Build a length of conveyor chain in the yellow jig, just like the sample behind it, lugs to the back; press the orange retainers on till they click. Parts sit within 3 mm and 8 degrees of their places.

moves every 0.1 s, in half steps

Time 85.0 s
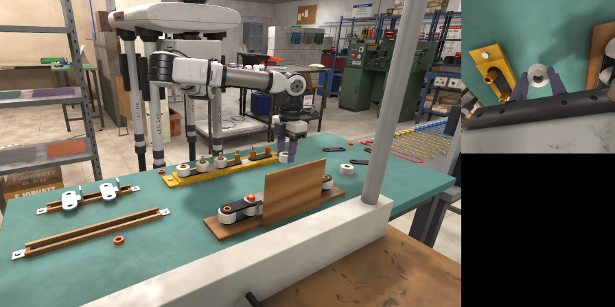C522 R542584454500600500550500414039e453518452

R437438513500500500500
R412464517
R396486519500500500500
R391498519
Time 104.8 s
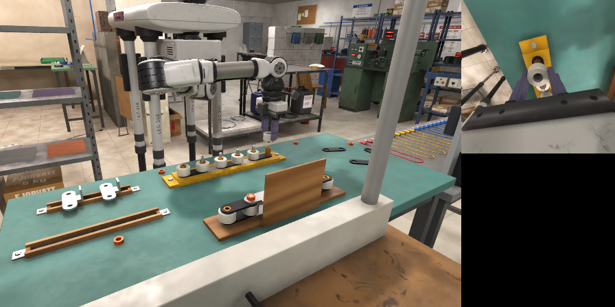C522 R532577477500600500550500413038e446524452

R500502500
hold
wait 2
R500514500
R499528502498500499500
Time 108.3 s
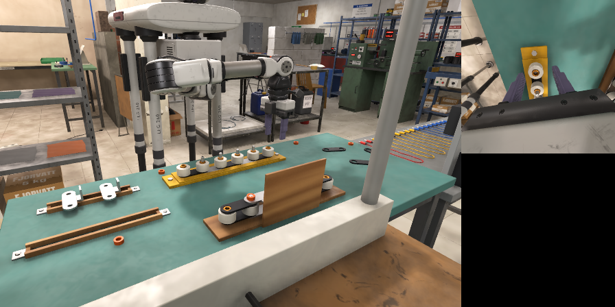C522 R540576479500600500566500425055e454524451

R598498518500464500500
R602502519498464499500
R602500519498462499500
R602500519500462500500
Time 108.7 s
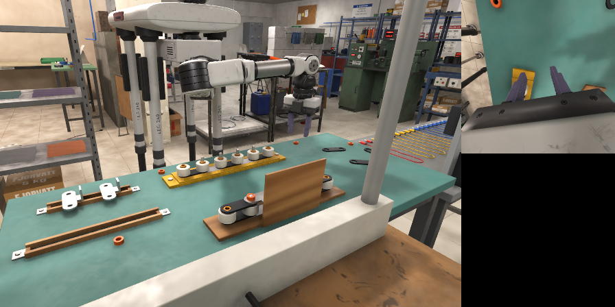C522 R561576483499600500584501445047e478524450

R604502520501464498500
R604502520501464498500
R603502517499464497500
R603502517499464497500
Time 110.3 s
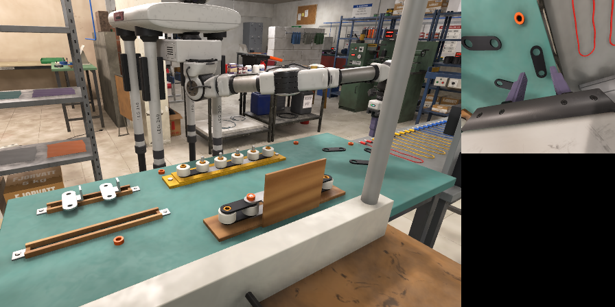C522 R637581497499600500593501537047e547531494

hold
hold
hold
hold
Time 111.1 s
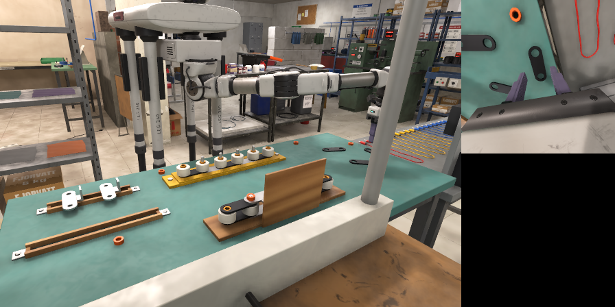C522 R637588496500600500593500538047e547534492

R502560494
R502552494
R501536498
R500524500
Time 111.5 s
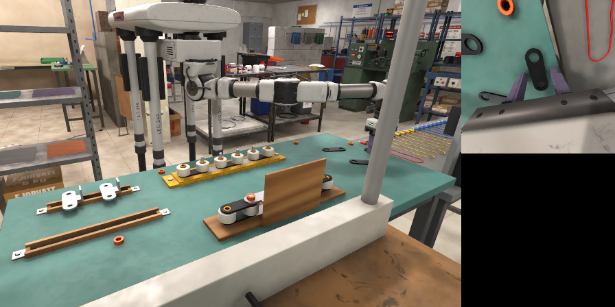C522 R637597496500600500593500538047e547539492

hold
hold
hold
R500502500498500499460
R500502500498500499460
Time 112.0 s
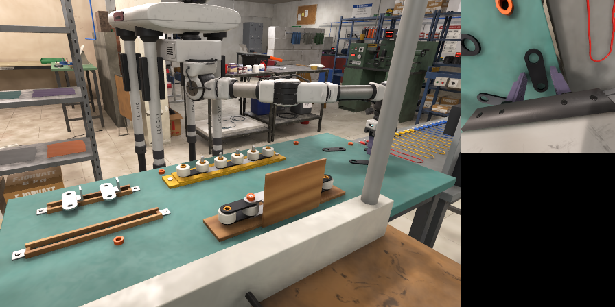C522 R637598495500600500593500538047e547540491

R500502500500500500460
hold
R502500501501500498460
hold
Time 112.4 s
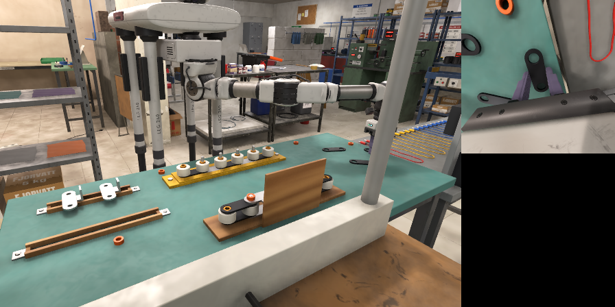C522 R637598495500600500593500538032e547540491

hold
hold
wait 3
R500488500
R500468500500502500500
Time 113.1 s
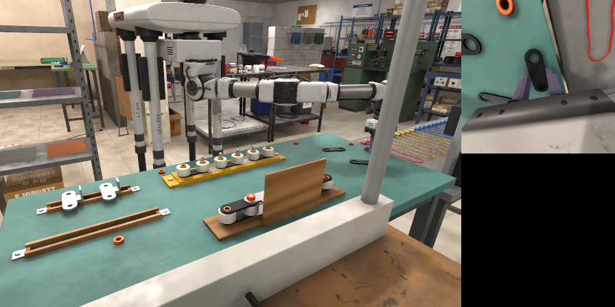C522 R637598495500600500593500538032e547539491

R497438501500508500500
R491418501500516500500
R472420495500526500500
R452436490500534500500
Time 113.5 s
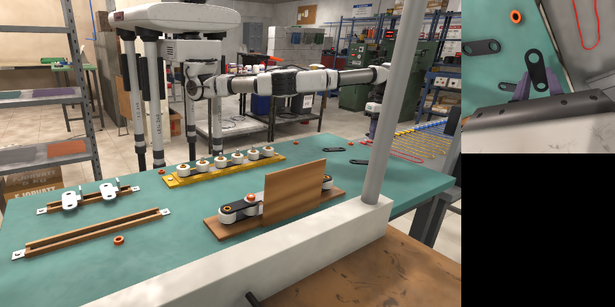C522 R633581495501600499597499524032e545532489

R428458482502538501500
R409478481502536501500
R395492478501536503500
R390498478501536503500
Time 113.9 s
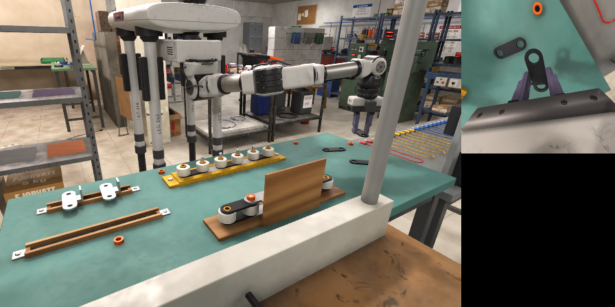C522 R614577491501600499600499497032e529527472

R390500478501536503500e408502429
R390502478501536503500e407504437
R390502478502536501500e404500444
R390502478502536501500e400492454
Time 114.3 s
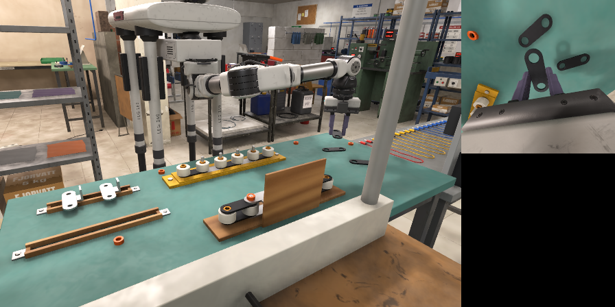C522 R594577487501600500597499474032e509527458

R390500478501536503500e397490461
R392500479501536503500e397492468
R392500479502536501500e394496473
R390502478502536501500e394500479
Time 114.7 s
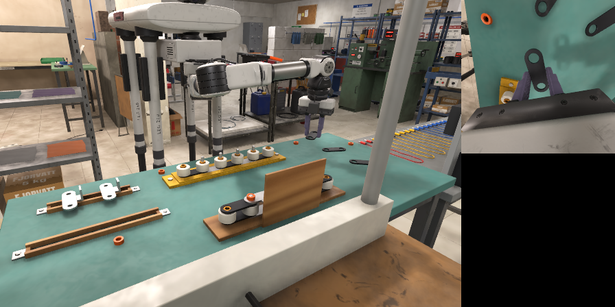C522 R568577482501600500585499447032e487525451

R390500478501534503500
R390500478501534503500
R390500478499536502500
R390502478500536500500
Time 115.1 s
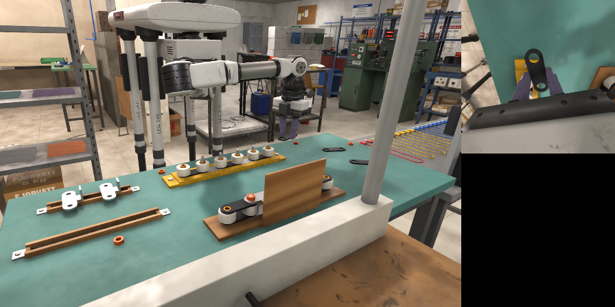C522 R545577478500600499569499427032e463525449

R394502479502532501500
R400504480502528501500
R426506486499524502500
R456506491499518502500
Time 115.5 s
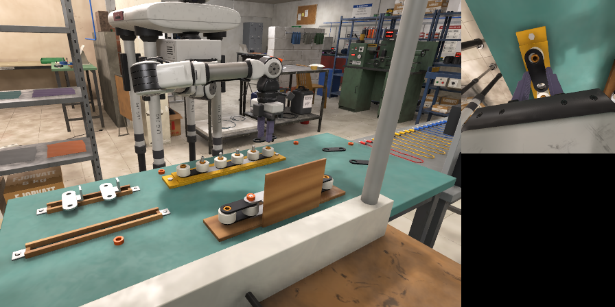C522 R527578474500600499553499415032e441526453

R480506496502510501500
R491508496
R496504499500502500500
hold
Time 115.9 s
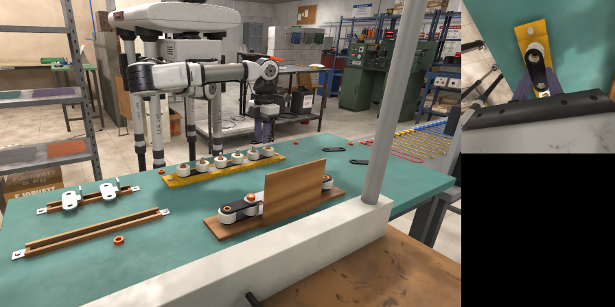C522 R525579474500600500551500414032e438526455

hold
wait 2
R500508500500504500500
R498518499499508502500
R498528499
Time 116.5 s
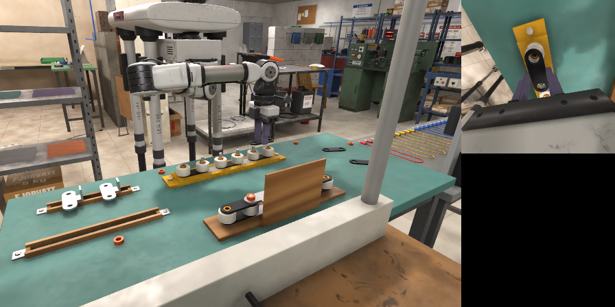C522 R525581474499600500548500412032e438526454

R500530500
R500526500
R500518500
R500510500
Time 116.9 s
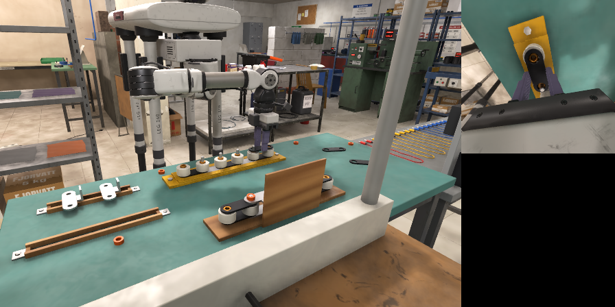C522 R525586474499600500548500412032e438529454

hold
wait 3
R500500500500500500500
hold
hold
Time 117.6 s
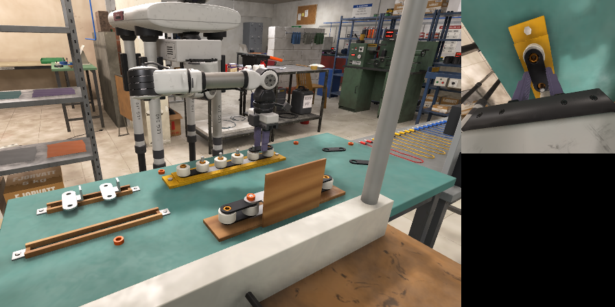C522 R525586474499600500548500412032e438529454

hold
R500500500500500500515
hold
hold
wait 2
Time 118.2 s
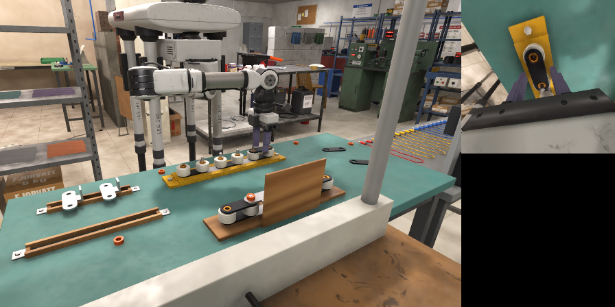C522 R525586474499600500548500412047e438529454

hold
R500496500
R500486500
R506472502500502500500
R515454506500506500500
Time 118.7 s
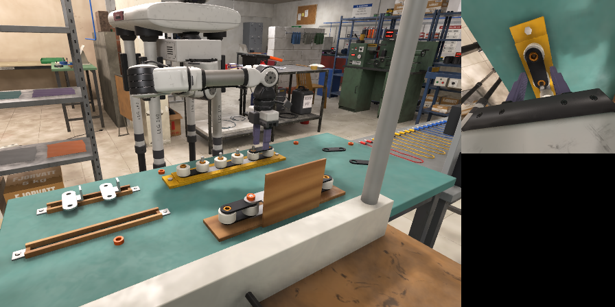C522 R526583474499600500547500412047e438527454

R532450513500510500500
R558464523500512500500
R580484532500510500500
R593496537500510500500
